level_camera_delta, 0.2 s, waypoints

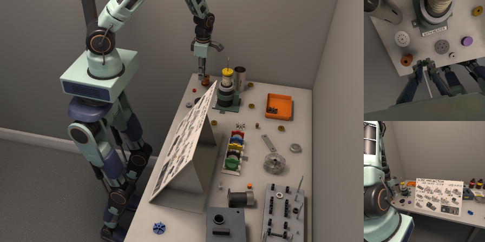R 88 1007 1454, 0 100 1, -25 1 -97, 14. Base. Camera 1109, 0 66 75, 100 0 0

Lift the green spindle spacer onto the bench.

R500550500500500499486 B500500500
